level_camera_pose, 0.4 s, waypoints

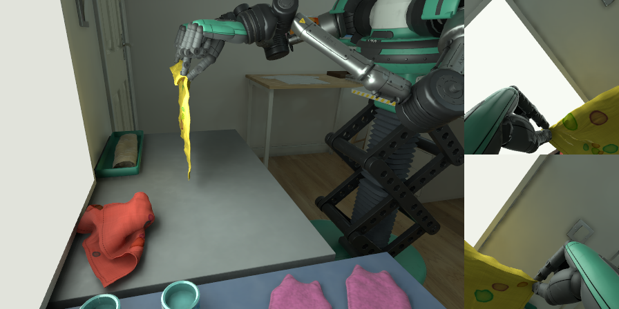R -148 68 839, -52 85 -11, -83 -53 -18, 0, tips 15 39 125, 17 51 126, 6 45 63, -10 43 56, -22 41 51. L -91 70 596, -51 85 -11, 83 53 19, 0, tips 14 -36 125, 17 -50 125, 6 -45 63, -10 -43 56, -22 -42 51. Base. Camera 1089, 1 39 92, 100 -2 0
R463517460448585489417447482000t500500500i500500500m500500500r500500500l500500500 L477518399449585489583553519000t500500500i500500500m500500500r500500500l500500500 B500500500

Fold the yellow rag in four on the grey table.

Rt502517493i502483493m500499501r499500500 L477518400449585489583553519000t502481493i503516494m500501501
